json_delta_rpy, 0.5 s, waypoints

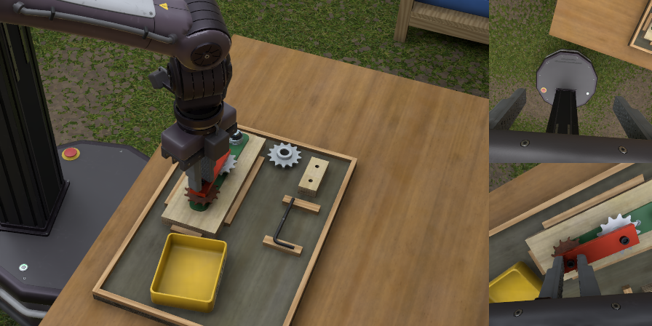R 399 -397 80, 0 0 -100, 55 83 0, 16. L 308 -8 314, 0 0 -100, 0 -100 0, 110. Camera 566 -1182 956, -9 68 -72, 99 14 1

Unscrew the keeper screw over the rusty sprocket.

{"right": {"position": {"x": 0.6, "y": -0.1, "z": 0.3}, "rotation": {"roll": 0.1, "pitch": 0.0, "yaw": 12.2}, "grip": 0.00}, "left": {"position": {"x": -0.1, "y": 0.1, "z": 0.0}, "rotation": {"roll": -0.1, "pitch": 0.0, "yaw": 0.0}}}
